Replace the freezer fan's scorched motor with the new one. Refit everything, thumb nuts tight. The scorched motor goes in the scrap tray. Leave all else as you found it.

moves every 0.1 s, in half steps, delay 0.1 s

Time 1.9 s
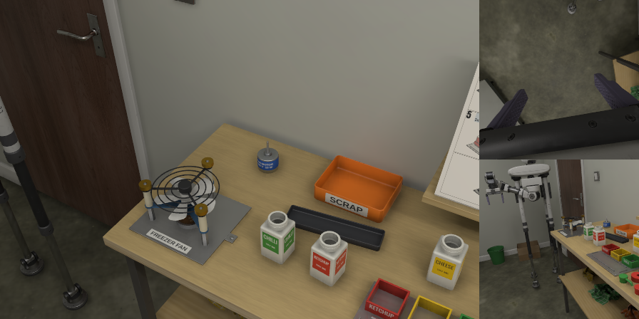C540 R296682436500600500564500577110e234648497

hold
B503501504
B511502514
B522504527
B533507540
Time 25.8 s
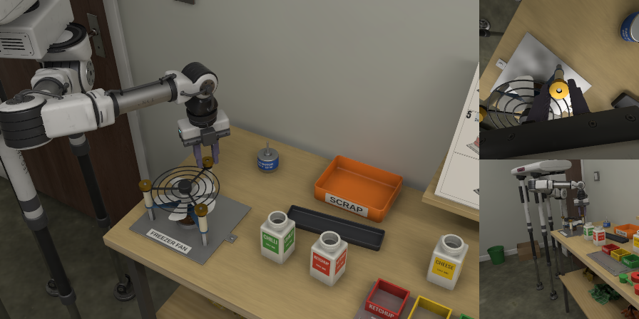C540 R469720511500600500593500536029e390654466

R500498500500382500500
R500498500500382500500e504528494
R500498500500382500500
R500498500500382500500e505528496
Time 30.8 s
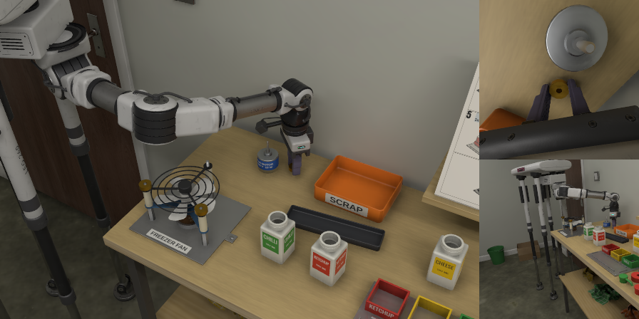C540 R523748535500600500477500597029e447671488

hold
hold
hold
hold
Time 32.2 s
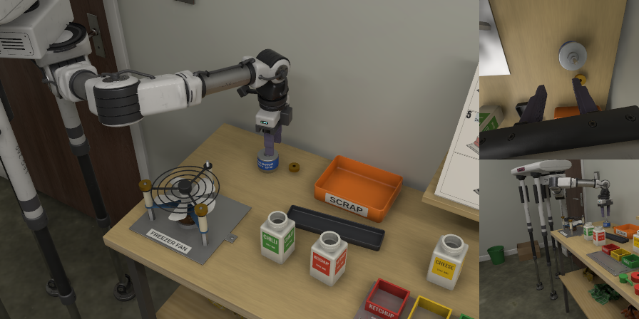C540 R509724528501600500538500593043e430653479

R405472454501574502500e403504455
R403476453501574502500e398500462
R403480453500574500500e391490470
R403484453500574500500e388506474
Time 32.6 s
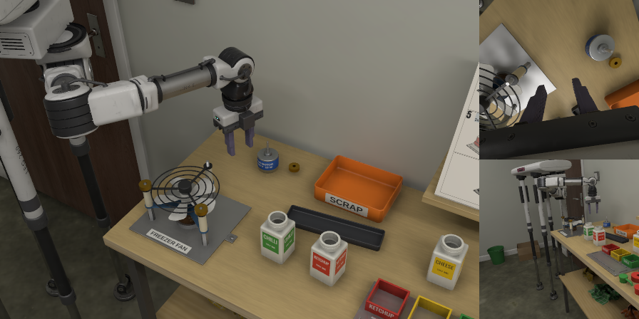C540 R486716517500600500585500553043e409652470

R403486453503574501500e385510482
R402488451503574501500
R402490451501574502500
R400492452501574502500
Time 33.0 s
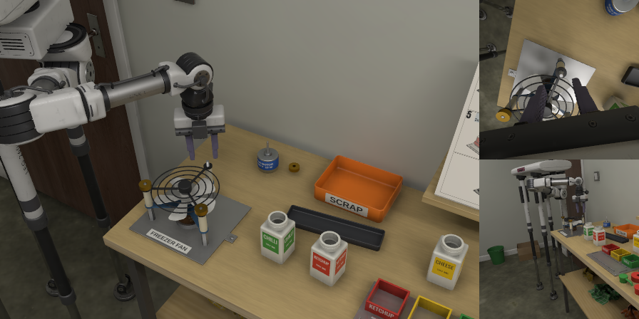C540 R465713507501600500600499499043e383651466

R403494453501572502500e374480529
R405502454498570501500
R411508458498566501500
R436522468501552502500
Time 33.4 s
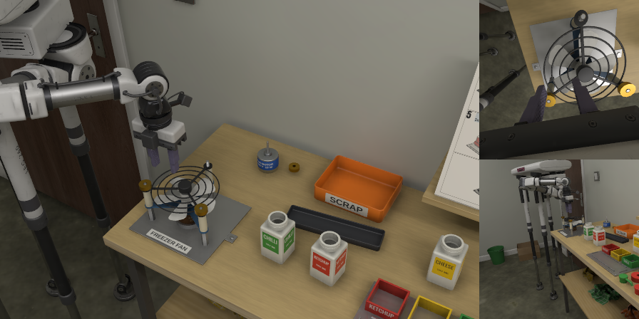C540 R443712496501600500585499447043e356648472

R463536482501534502500
R485542492500516500500
R496538497500504500460
R500522500500500500460
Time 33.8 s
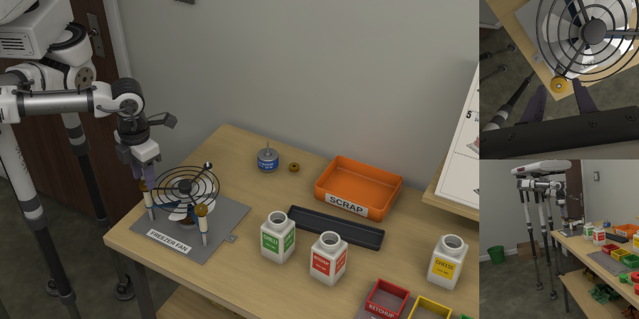C540 R434718492500600500567500426043e345650476

R501508502500500500460
R500500500500500500460
hold
hold
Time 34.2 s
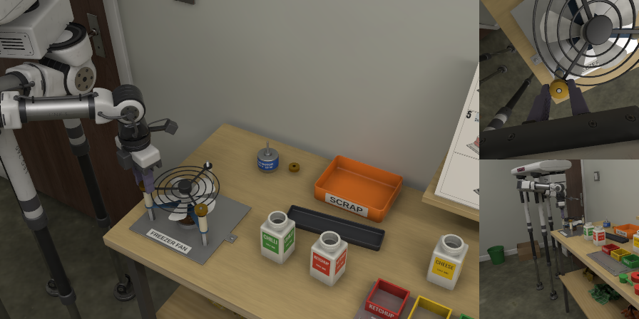C540 R433721492500600500566500425028e345651475

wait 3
R500500500500450500500e503510496
R500500500500400500500
R502500499500382500500
R502500499500382500500e503538488
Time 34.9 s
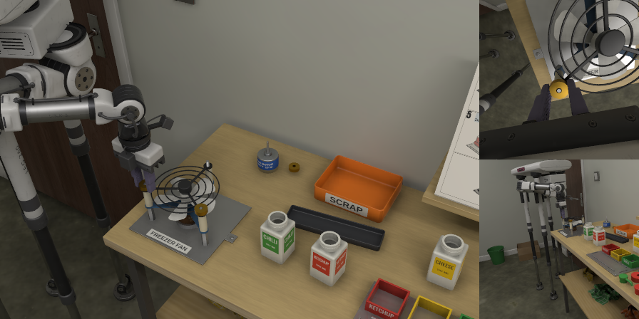C540 R433721492500600500589500454027e345654474

R502500499500382500500
R503500501500382500500
R503500501500382500500e504536489
R503500501500382500500
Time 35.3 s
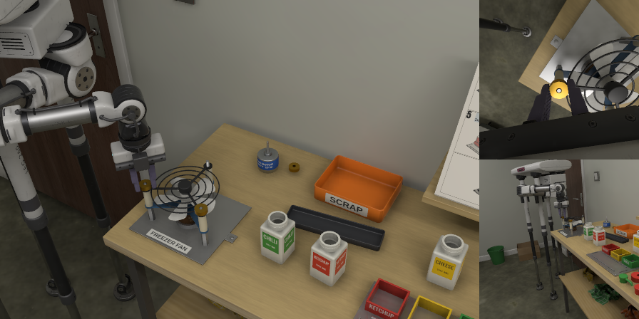C540 R433721492500600500592500540027e345663472

R503500501500380500500e503532492
R503500501500380500500
R503500501500382500500e504526494
R503500501502382499500
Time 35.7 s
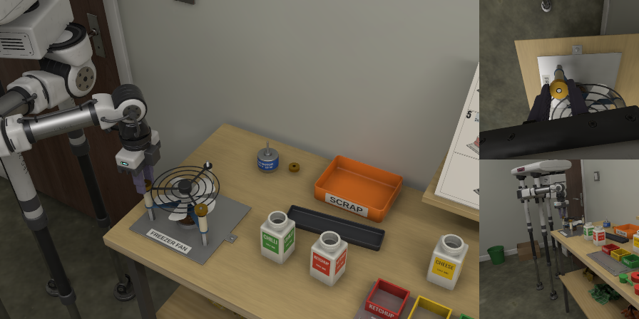C540 R434721492500600500537500593027e346671470

R504500503502380499500
R502500504502380499500e503526496
R502500504502382499500e498494501
R502500504502382499500e496488502
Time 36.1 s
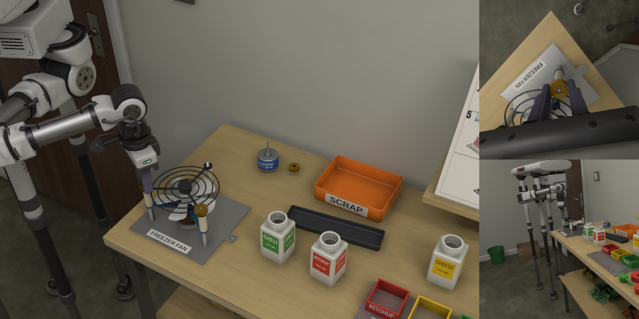C540 R433721492500600500441500581027e347677469

R501500502502382499500
R501500502502380499500e500508500
R501500502502380499500e499486503
R501500502500382500500e500496500
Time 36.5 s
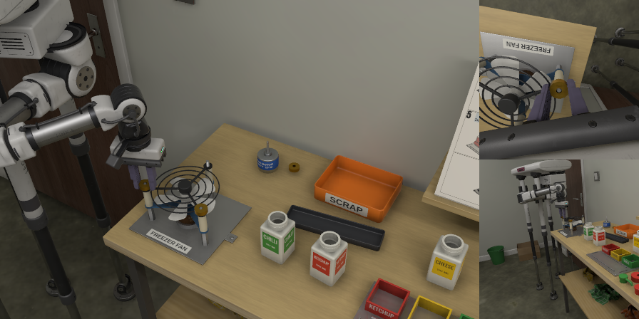C540 R433721492500600500400500505027e347676469

R501500502500382500500e504514498
R501500502500390500510e502508499
R501500502500430500500e500496500
hold
